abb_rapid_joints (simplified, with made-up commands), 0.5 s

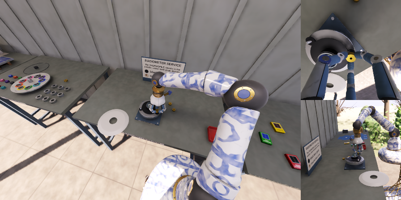R joints 14 42 70 102 -43 68 -130, 434 252 99, 0 -1 -100, -95 -32 0, 19, tips 0 -17 146, 16 9 146, -15 8 147. Torso joints 498. Base. Head 17 48. Camera 16 174 671, 64 19 -74, 29 -96 0
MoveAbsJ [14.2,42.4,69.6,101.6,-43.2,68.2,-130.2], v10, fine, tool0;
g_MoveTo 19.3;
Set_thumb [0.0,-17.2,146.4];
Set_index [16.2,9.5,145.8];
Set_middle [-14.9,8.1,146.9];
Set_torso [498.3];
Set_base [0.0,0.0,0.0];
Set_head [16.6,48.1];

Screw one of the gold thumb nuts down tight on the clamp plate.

MoveAbsJ [13.7,43.1,68.6,102.1,-44.0,67.1,-129.4], v20, fine, tool0;
g_MoveTo 3.8;
Set_thumb [0.0,-8.6,142.5];
Set_index [8.8,3.6,141.8];
Set_middle [-6.4,0.5,142.4];
Set_head [16.5,48.1];
